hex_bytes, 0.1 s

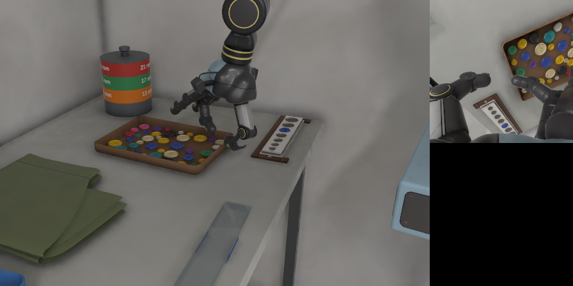R 12 401 903, -17 98 9, -63 -18 76, 35, tips 0 -31 157, 30 124 157, 0 28 160, -30 122 160. Base. Camera 479, 0 42 91, 100 0 0

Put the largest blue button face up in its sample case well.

7FE8AC8347F67FB71CC40800800800800800800800800800800800800800800800
